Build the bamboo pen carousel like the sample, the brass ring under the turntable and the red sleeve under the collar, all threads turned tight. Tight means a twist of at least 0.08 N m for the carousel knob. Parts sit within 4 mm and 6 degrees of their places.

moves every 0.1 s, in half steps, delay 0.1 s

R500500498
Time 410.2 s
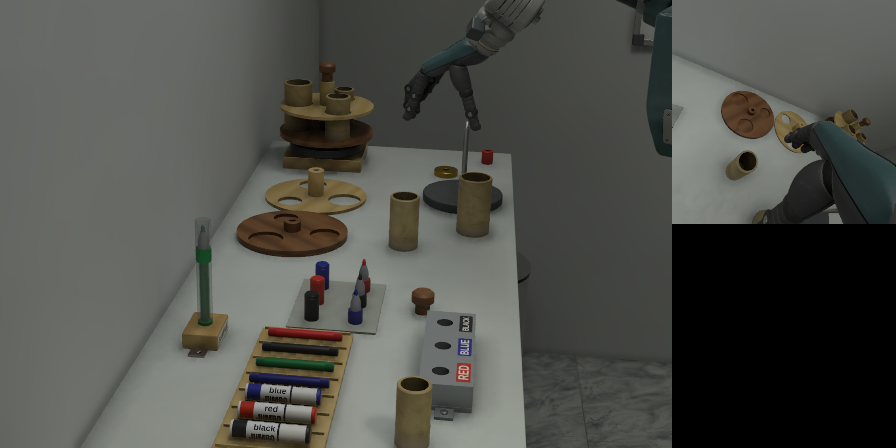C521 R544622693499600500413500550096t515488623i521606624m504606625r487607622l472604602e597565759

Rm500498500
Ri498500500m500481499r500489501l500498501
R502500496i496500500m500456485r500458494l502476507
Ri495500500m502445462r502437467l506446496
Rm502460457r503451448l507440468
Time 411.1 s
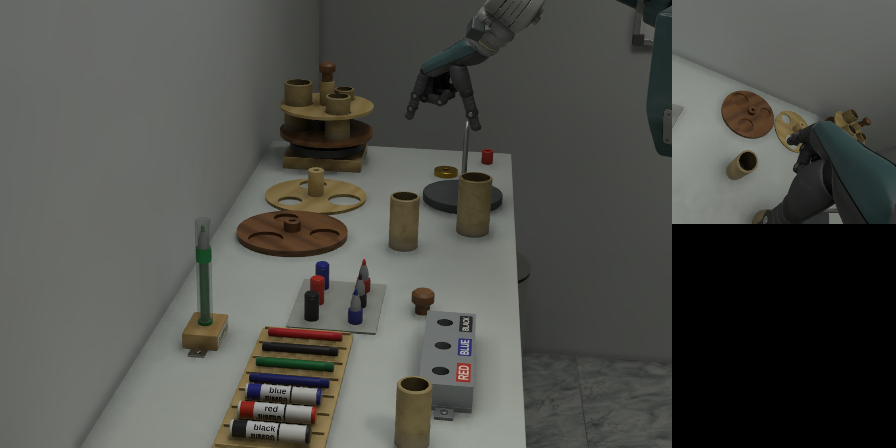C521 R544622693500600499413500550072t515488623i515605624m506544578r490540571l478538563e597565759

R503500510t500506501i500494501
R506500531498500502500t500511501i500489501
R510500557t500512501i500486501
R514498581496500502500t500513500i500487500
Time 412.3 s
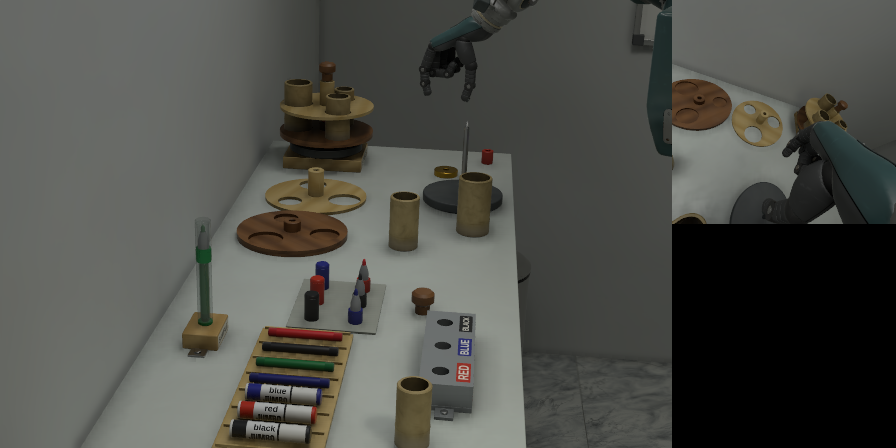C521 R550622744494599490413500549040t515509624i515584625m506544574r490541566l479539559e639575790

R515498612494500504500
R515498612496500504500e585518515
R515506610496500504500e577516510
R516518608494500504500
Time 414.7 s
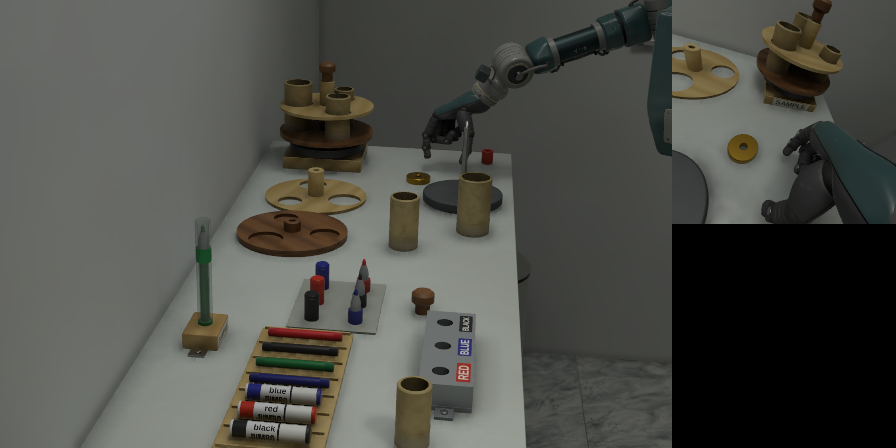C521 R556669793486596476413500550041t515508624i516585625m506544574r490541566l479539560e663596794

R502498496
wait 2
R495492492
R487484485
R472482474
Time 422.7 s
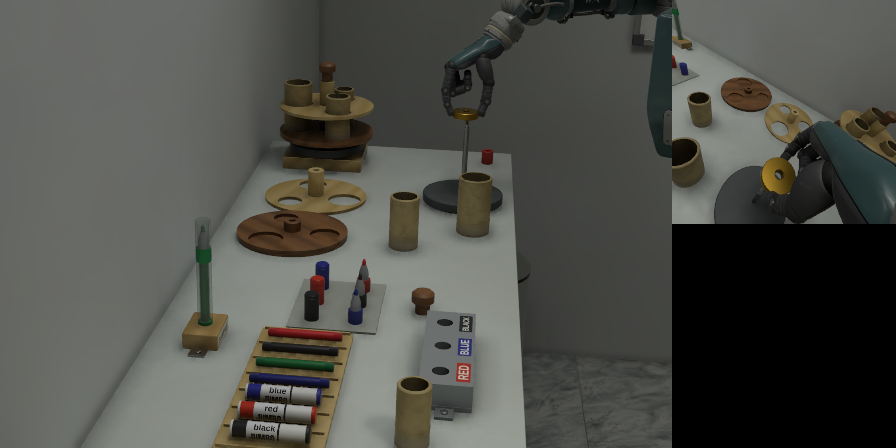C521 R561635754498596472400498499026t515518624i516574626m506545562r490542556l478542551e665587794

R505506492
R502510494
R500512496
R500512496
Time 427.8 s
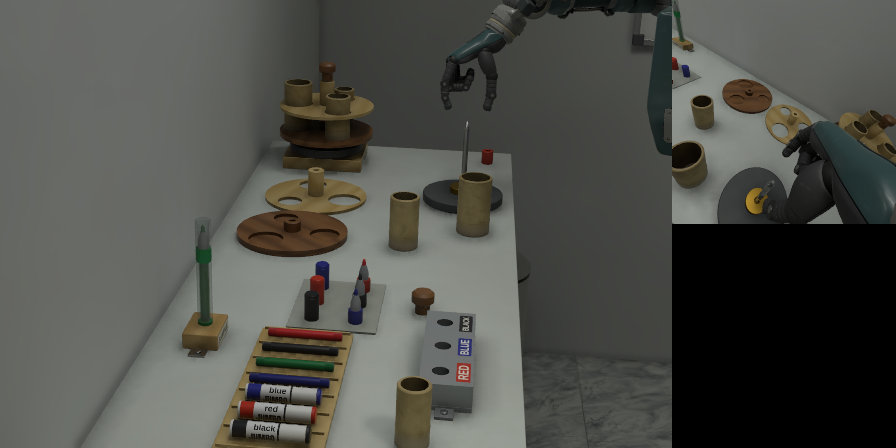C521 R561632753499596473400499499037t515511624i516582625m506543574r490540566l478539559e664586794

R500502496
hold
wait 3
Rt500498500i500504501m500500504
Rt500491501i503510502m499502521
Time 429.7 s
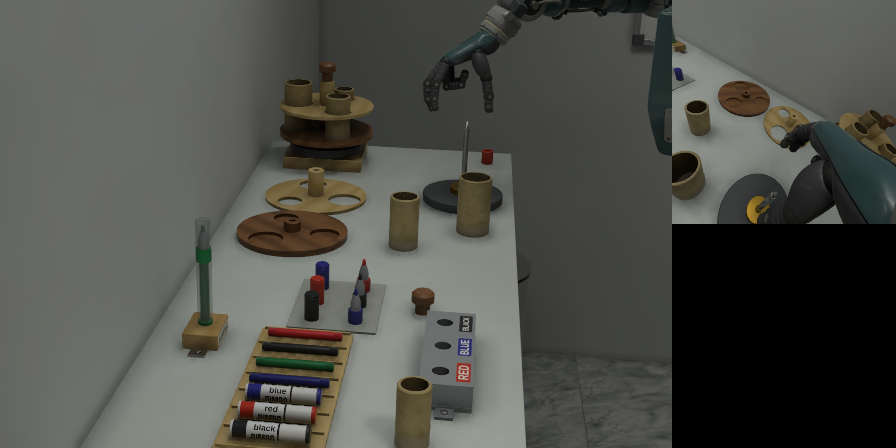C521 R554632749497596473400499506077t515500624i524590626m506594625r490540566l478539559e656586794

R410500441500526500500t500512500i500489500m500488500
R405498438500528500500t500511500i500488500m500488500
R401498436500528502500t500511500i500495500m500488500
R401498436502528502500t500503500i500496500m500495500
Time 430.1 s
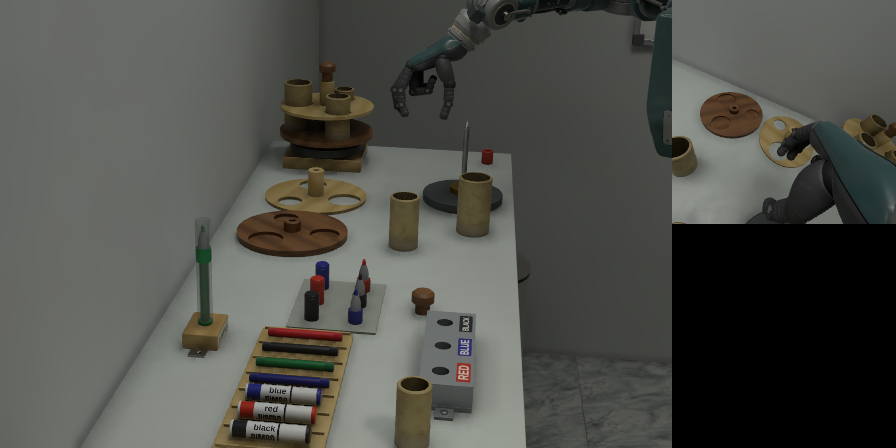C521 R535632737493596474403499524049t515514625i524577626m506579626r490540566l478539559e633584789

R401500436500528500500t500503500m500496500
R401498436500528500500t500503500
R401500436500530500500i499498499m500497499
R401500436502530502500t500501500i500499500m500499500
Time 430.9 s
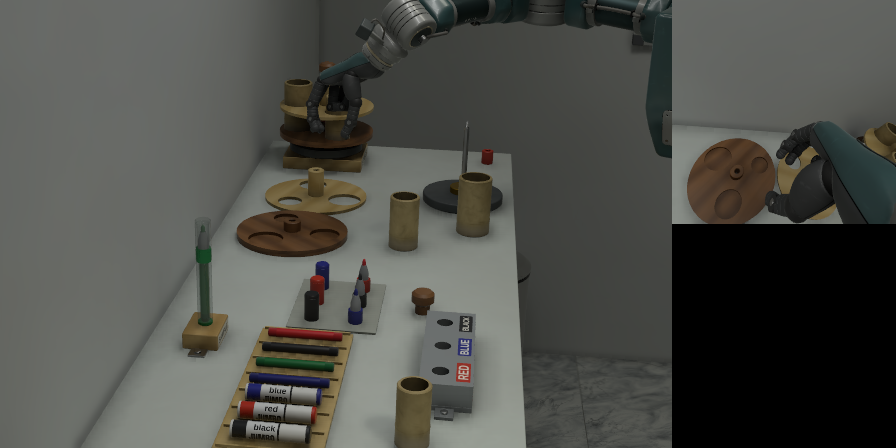C521 R495635712483596478420500559041t515518625i524575625m506575625r490540566l478539559e592585757

R437584459500528500500
R454598470502528502500e462574417
R475600482502526502500e477576434
R489592491500522502500
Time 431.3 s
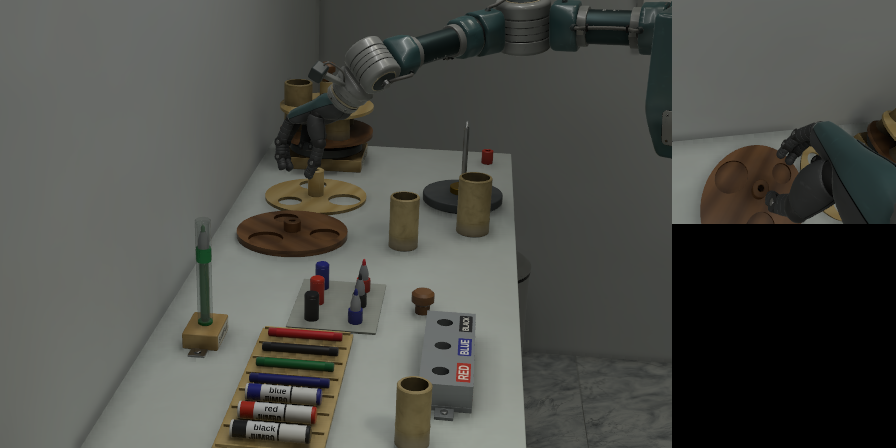C521 R484653705480596481432500573041t515519625i524575625m506575625r490540566l478539559e583597740

R496572498500516500500
R500552500500510500500
R502526498
R504510500
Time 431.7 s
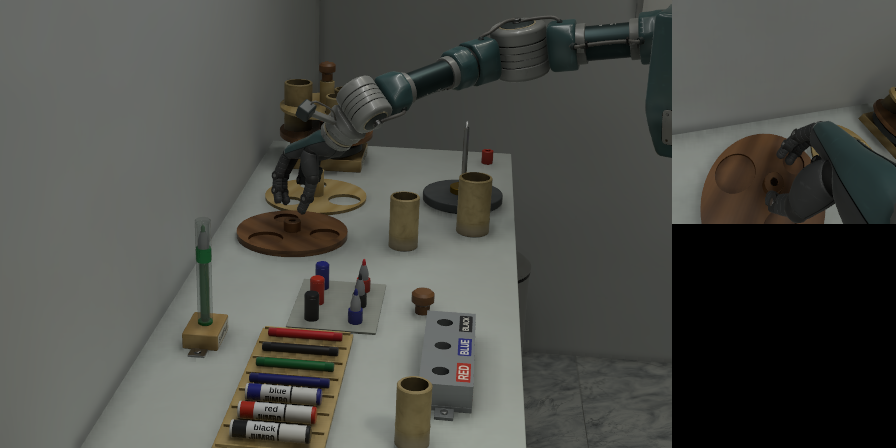C521 R484665705478596483438500579041t515519625i524575625m506575625r490540566l478539559e582604735

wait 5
R502498500
hold
R502498500
hold
hold
R502518500
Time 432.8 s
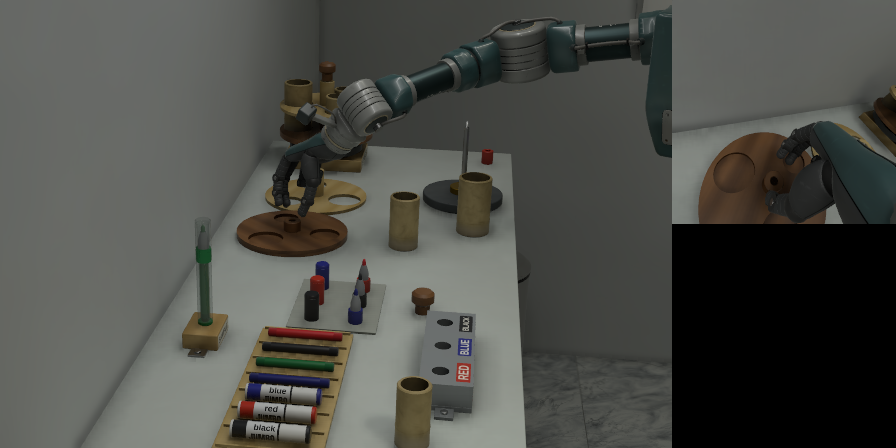C521 R484665705478596483438500579041t515519625i524575625m506575625r490540566l478539559e582604735

R502536502500502500500e503530488
R504542500e503538486
R502530498e505530488
R502514498e503518492
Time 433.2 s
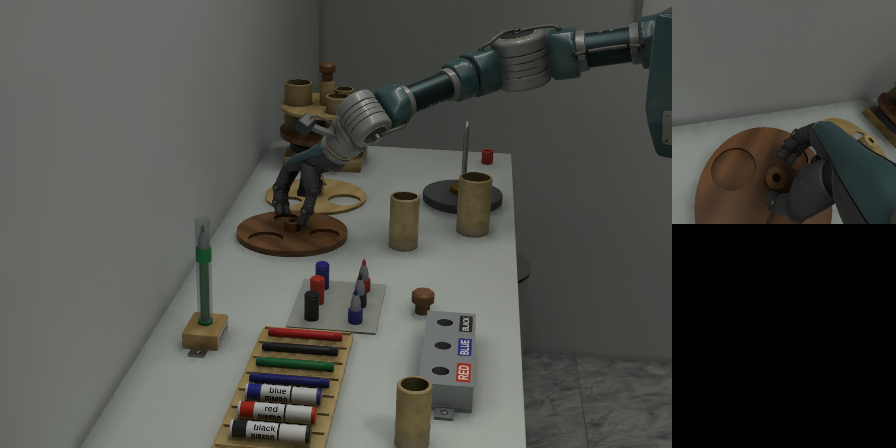C521 R484671706478596483439500579041t515519625i524575625m506575625r490540566l478539559e583609733

hold
hold
hold
Rt500503500i500498500m500497500
Rt500505500i500496500m500495500
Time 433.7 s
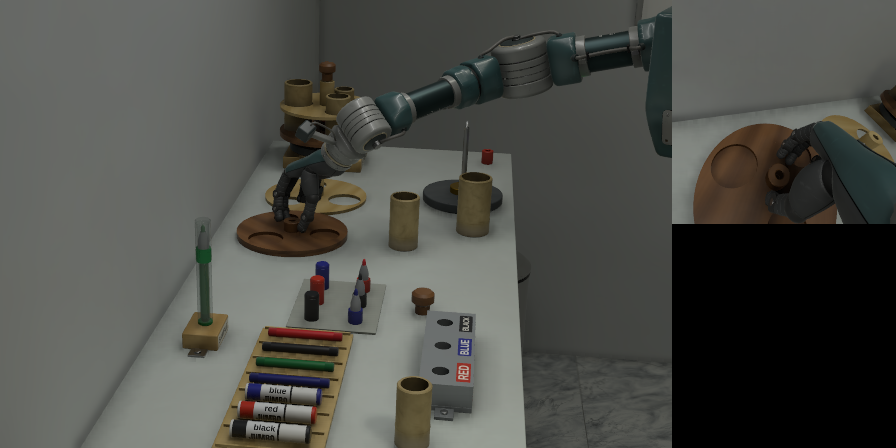C521 R484672706478596483439500579040t515519625i524575625m506574625r490540566l478539559e583610733

Rt500505500m500495500
Rt500505500i500496501m500495500
Rt500505500i500496501m500495500
Rt500500499i500495500m500495500
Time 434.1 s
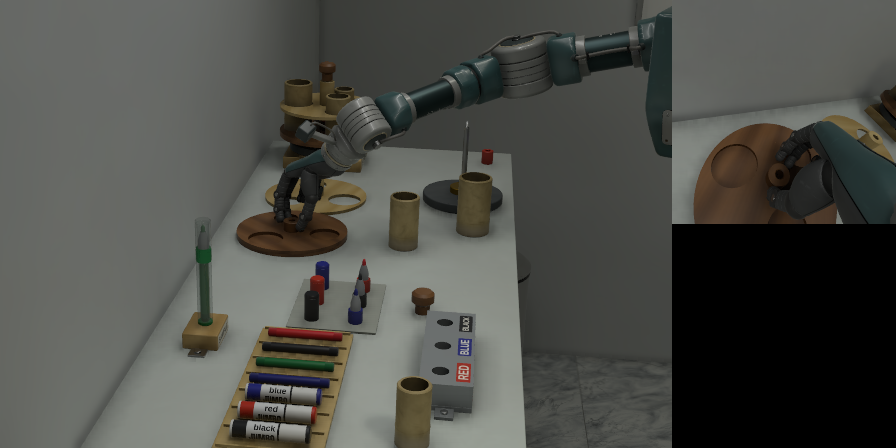C521 R484672706478596483439500579028t515525625i524569626m506567626r490540566l478539559e583610733

Rt500499500i500493500m500494500
Ri500493500m500499500
Ri500494499
Rt500504499i500497499m500497499
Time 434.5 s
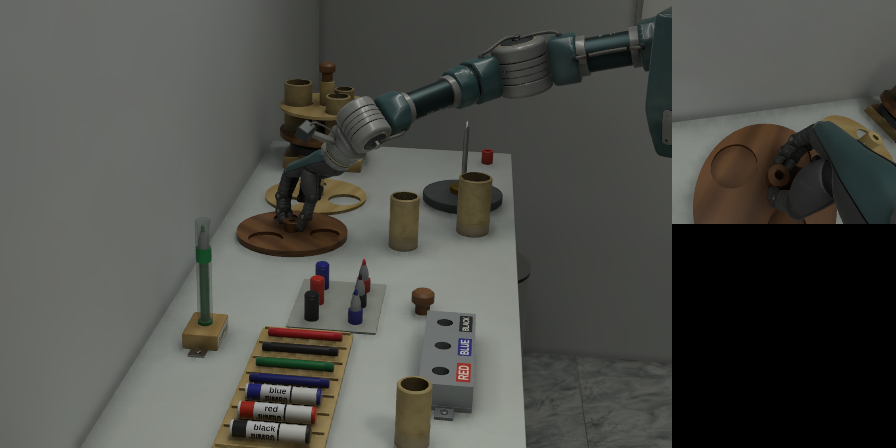C521 R484672706478596483439500579026t515523625i524563626m506565626r490540566l478539559e583610733

Rt501512497i499495498m500494498r500500498l500500499
R502500498t501517496i499493498m500492497r500500497l501500497
R502498498r500500497
R502486500r500500497l501501497
R502470500i499492498r500500497
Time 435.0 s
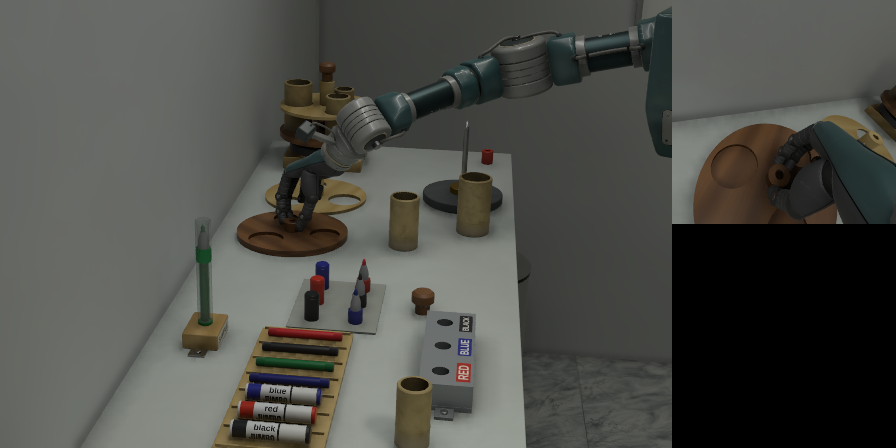C521 R484672706478596483439500579022t515525624i524563626m507563625r490540563l479539556e583610733

R502444500r500500497l500501498
R504422498500498500500r500500497l500500498
R506400500500488502500t502517496i498492497m499492497l500500498
R510392505500480500500t503519495i498491497m499491497r500501498l500501498
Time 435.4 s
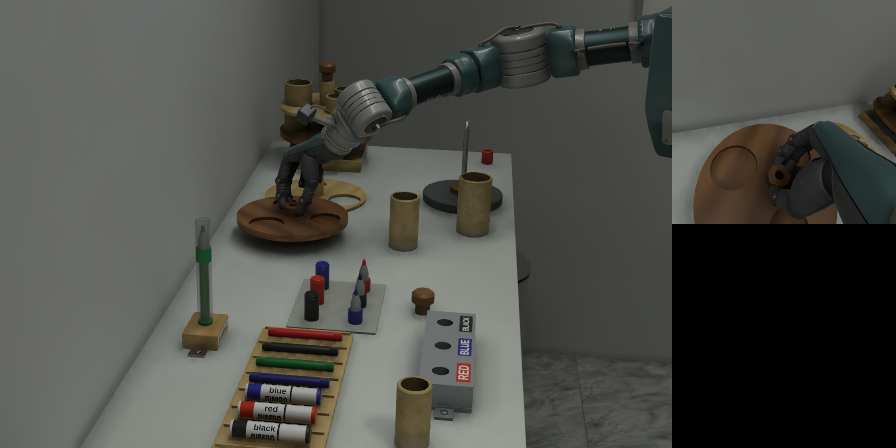C521 R484660706478596483438500579022t515525624i524562626m507562625r490540559l479540554e583602738

R519388512500474500500t503521494i498490496m499490496l500501498
R529392516500474500500r500501498
R546402526500474500500i498490497r499501499l500501499
R561416535500474500500r499501499
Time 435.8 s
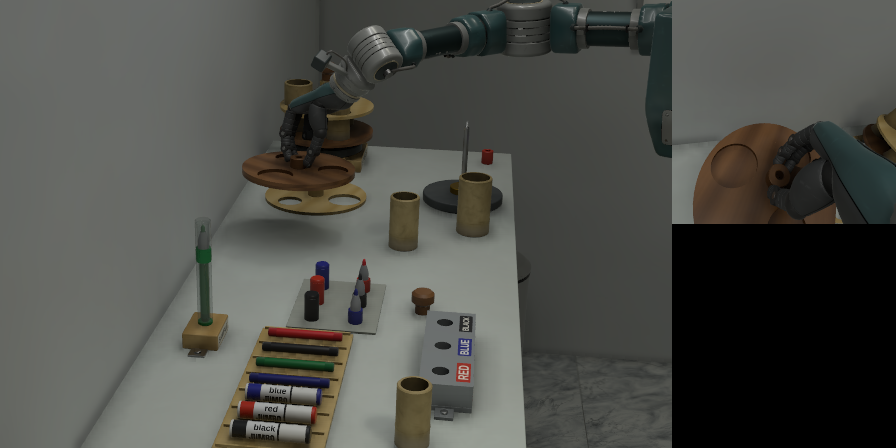C521 R488639708481596480426499567022t515525624i524562625m506562625r490541557l478541551e587591751

R577436546500474500500e561480591
R588456551500474498500e571494592
R594478556500472498500r500502499
R596492556498472498500
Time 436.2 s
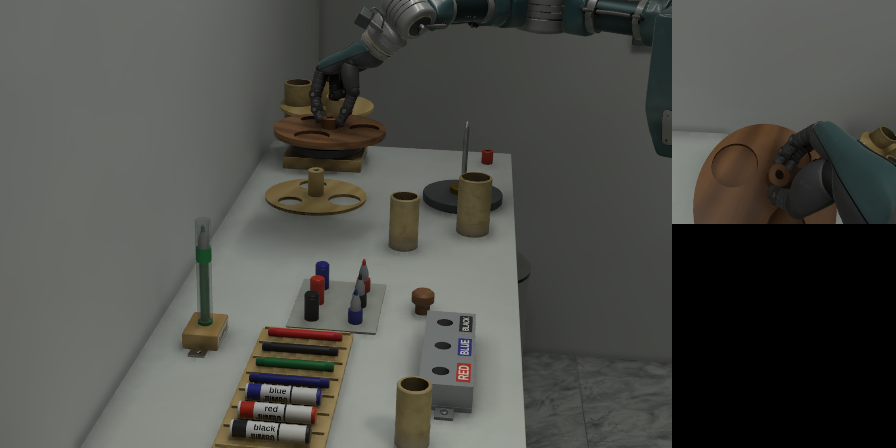C521 R504627718485596477415499552022t516526624i524562626m506562625r490542556l478542551e601588769

R598500556498474498500
R598500556500474500500
R598500556500474500500
R596502556500474498500
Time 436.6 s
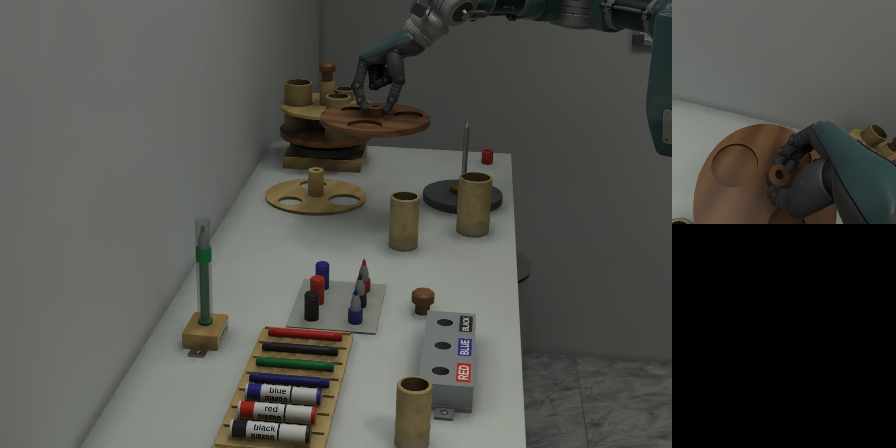C521 R523626730489596475406499535022t516526624i524562626m506562625r490543556l478542551e622590785

R596502554498474498500
R596500554498472498500t501520494
R596500556500474500500
R594502554500474500500
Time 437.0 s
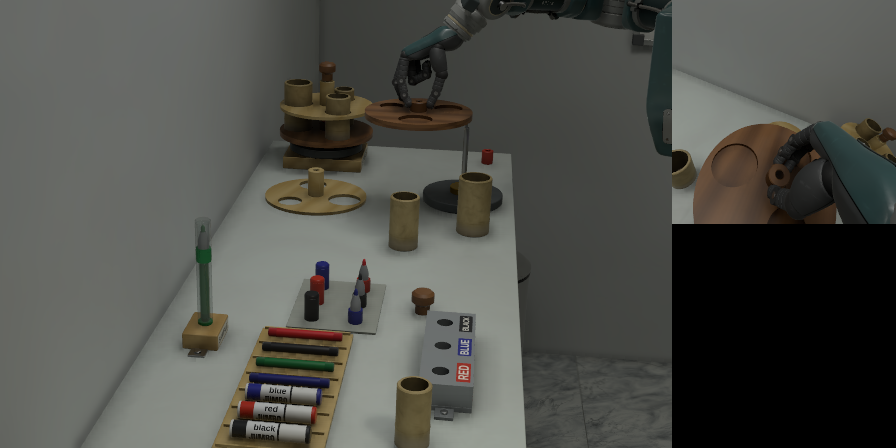C521 R542627742494596473402499518022t515526624i524562626m506562625r490543556l478542551e645591793

R583506547500476500500
R569508540500480498500
R550514528500486498500
R533514517500490498500
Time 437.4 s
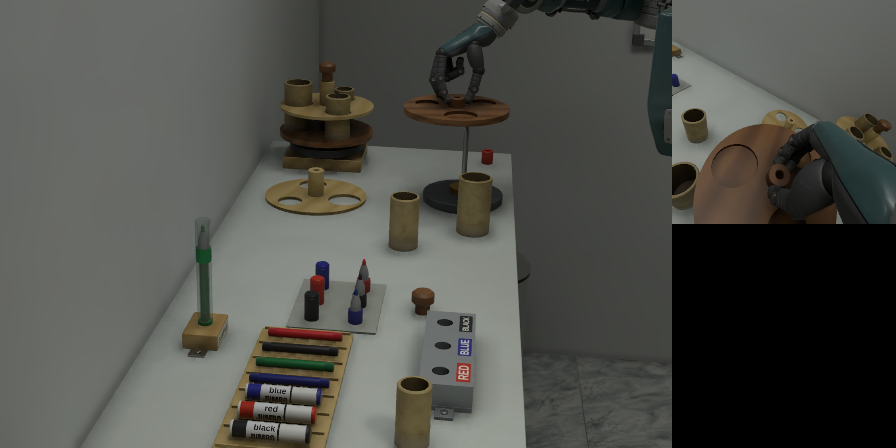C521 R559628752498596473400499503022t515526624i524562626m506562625r490543556l478542551e662592794

R516510505
R504502500500498500500
hold
R500498498
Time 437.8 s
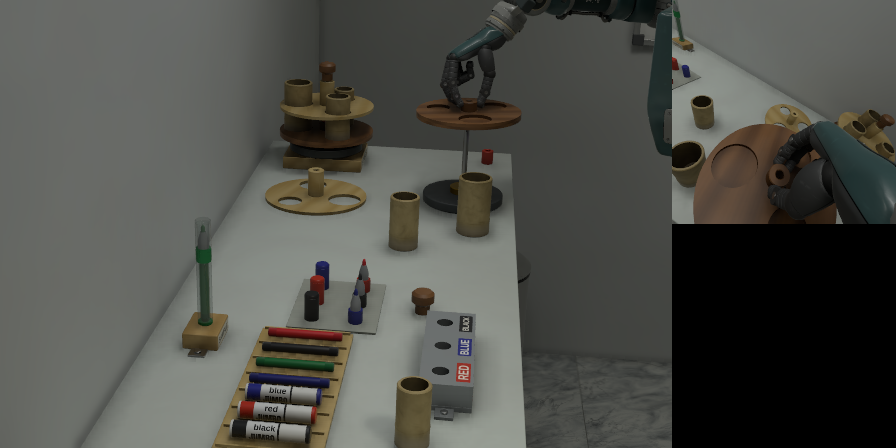C521 R561630754500596473400499499022t515526624i524562626m506562625r490543556l478542551e664593794

hold
hold
hold
R500498494
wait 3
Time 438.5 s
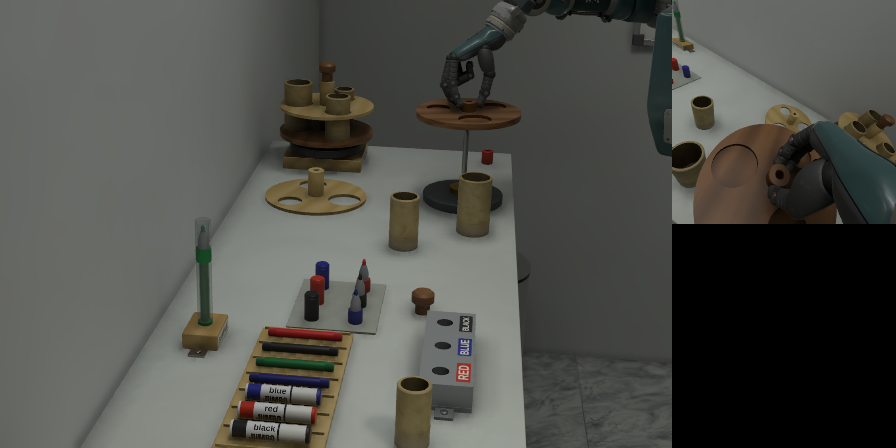C521 R561630754500596473400499499022t515526624i524562626m506562625r490543556l478542551e664593794

hold
R500502496502500500500
R500506496502500502500
R500508496502500502500
R500510496
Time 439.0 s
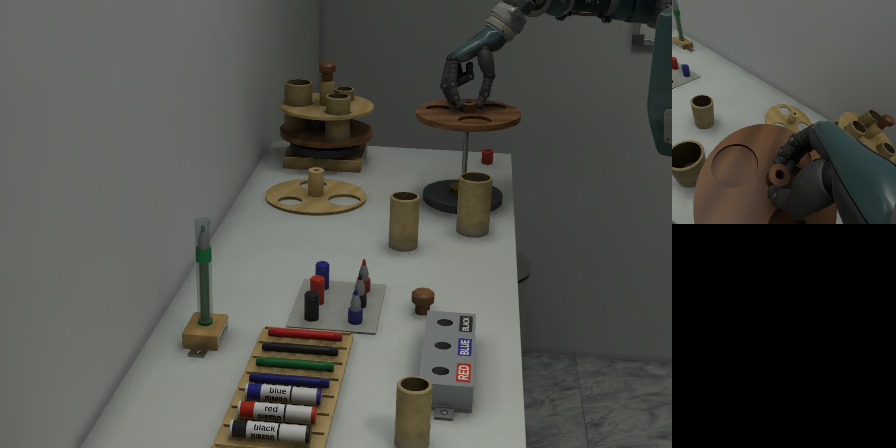C521 R561631753499596473400499499022t515526624i524562626m506562625r490543556l478542551e664593794

R500510496
R500510496
R500510496
R502512496
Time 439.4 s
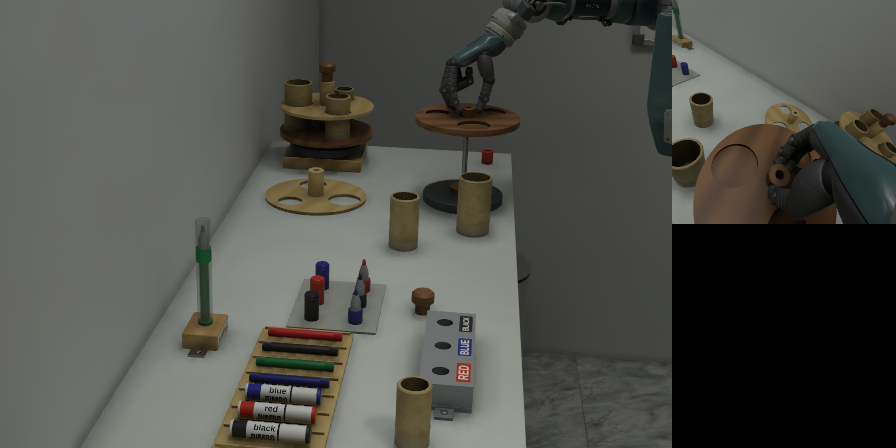C521 R561634753499596474400498499022t515526624i524562626m506562625r490543556l478542551e664594794

R502512496
R502510498
R500510498
R500510498
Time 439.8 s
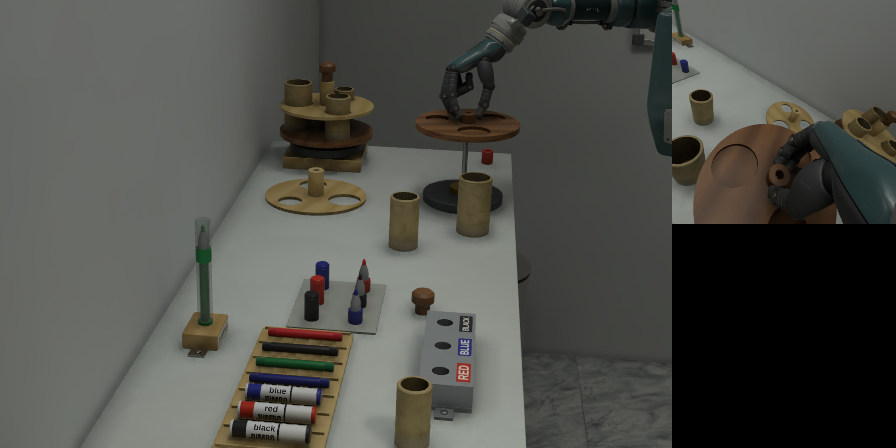C521 R561636753499596474400498499022t515526624i524562626m506562625r490543556l478542551e665595794

R500508496
hold
hold
hold
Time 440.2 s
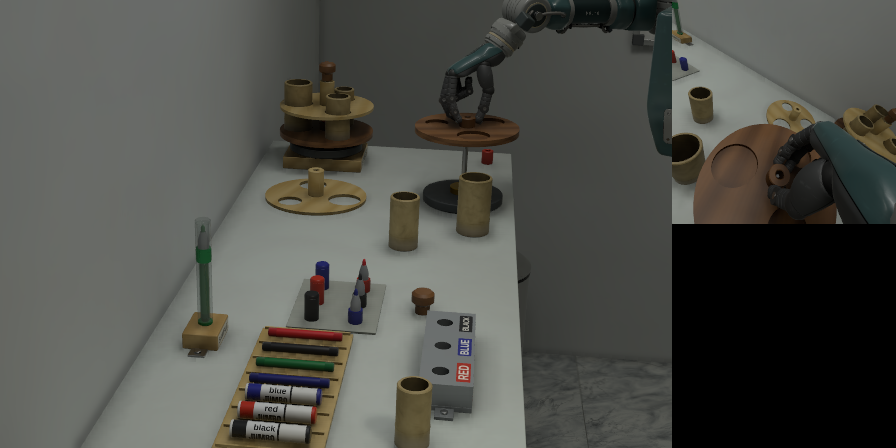C521 R561638753499596474400498499022t515526624i524562626m506562625r490543556l478542551e665595794

R500500498
R500514496
R502530496502500500500
R502546496
R502554498
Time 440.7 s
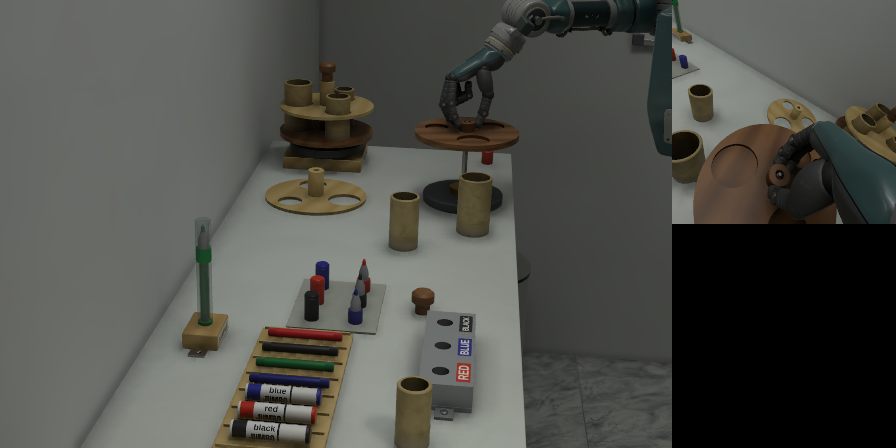C521 R561642753499597474400498499022t515526624i524562626m506562625r490543556l478542551e665597794

R500562498
R500564498
R502564498
R502558498
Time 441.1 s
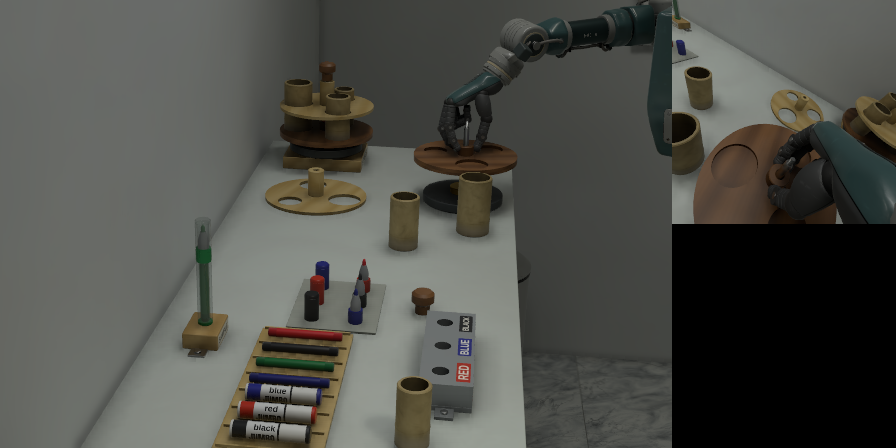C521 R561655753499597474400498499022t515526624i524562626m506562625r490543556l478542551e664602793

R502544496
R502530496
R502516498
R502510498
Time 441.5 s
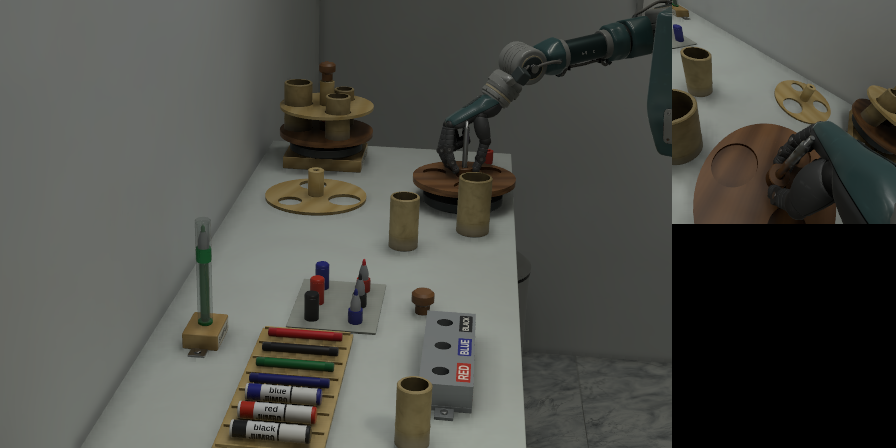C521 R561663753499597474400498499022t515526624i524563626m506562625r490543556l478542551e664604793

hold
hold
hold
Rt501514496i499492497m500493497
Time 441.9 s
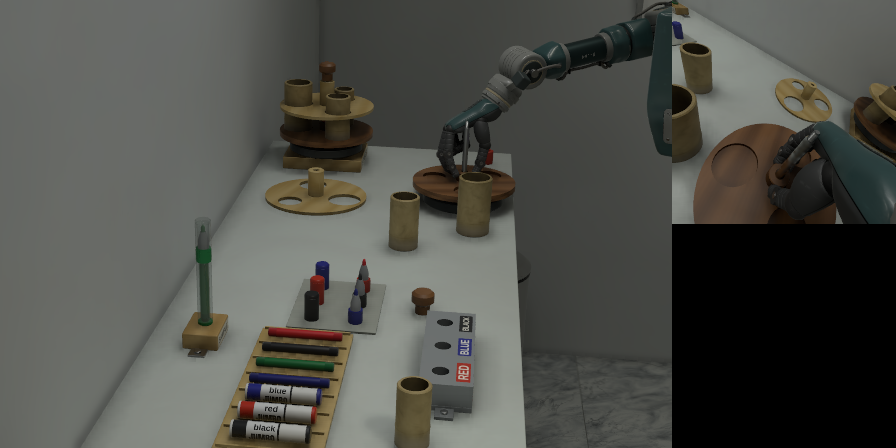C521 R561664753498597474400498499022t515526624i524563626m506563625r490543556l478542551e664605793

Rt500504499i500498499m500498499
R500496496t500499500i500501500m500501500
R500492496t500499500i500501500m500501500
R500480496t500498500i499501500m500501500
R500466498t500498500i500502500m500502500
R500444498t500494500i500508500m500508500r500499502l500499501
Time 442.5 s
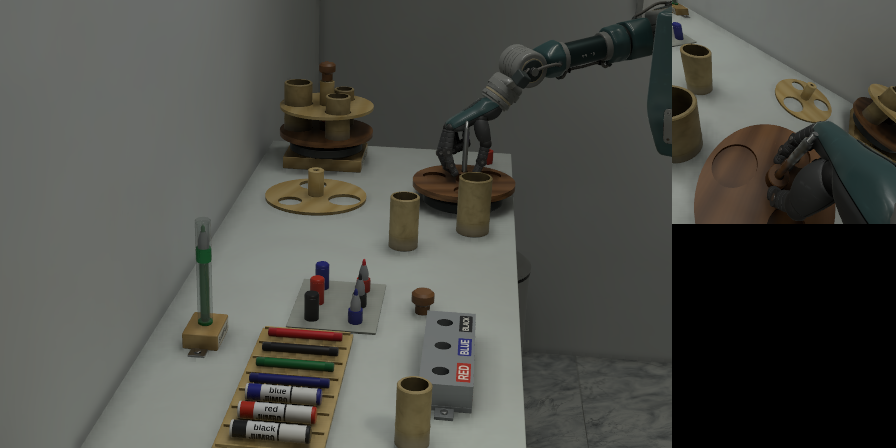C521 R561662753499597474400498499026t515524624i524565626m506565626r490543556l478542551e664603793

R500422496i500509500m500509500r500498504l501498503
R500398496t500498500r500496505l501497504
R502390502r500499506l501499505
R512406529500508500500r500500504
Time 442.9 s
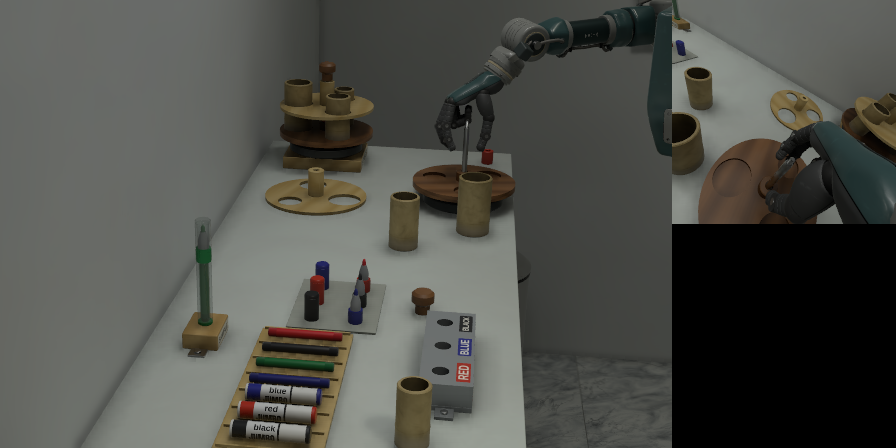C521 R561645753498597474400498499040t515519624i524574626m506574626r490540560l479539555e665598794

R521434560500516500500r500501503l500500502
R533464589498522500500r500500502l500500502
R538484603498526500500r500500502
R539496611498528498500l500500502
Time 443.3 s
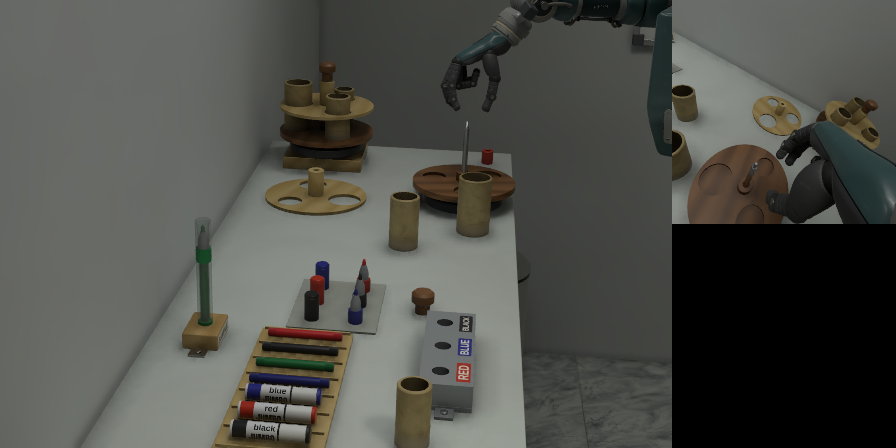C521 R566633767495596474401498511040t515520624i524574626m506574626r490541564l479539558e675594793

R537500611500528498500
R538508609500528500500r500499501
R538516607500528500500
R536536601500528500500
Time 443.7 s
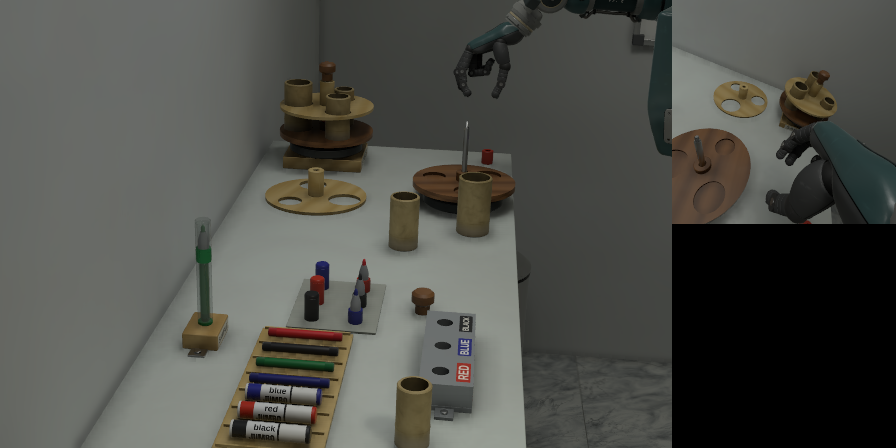C521 R573634790491596474405499530040t515520624i524574626m506574626r490540566l478539560e685593791

R533556591500528500500
R527584570500528498500
R520598552500528498500
R512600529502524500500e500510500
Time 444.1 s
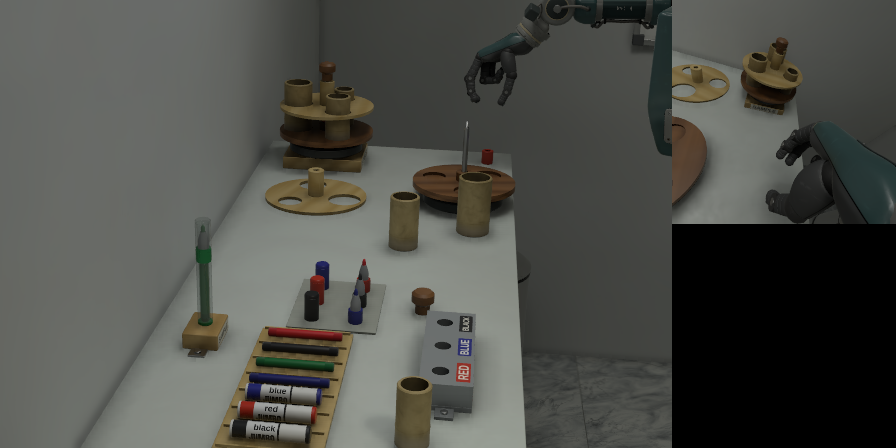C521 R579647808487596476412500548040t515520624i524574626m506574626r490540566l478539560e688594790

R509588513502520500500e494508502
R504568502502514500500
R502550498500510500500
R500526498500506500500
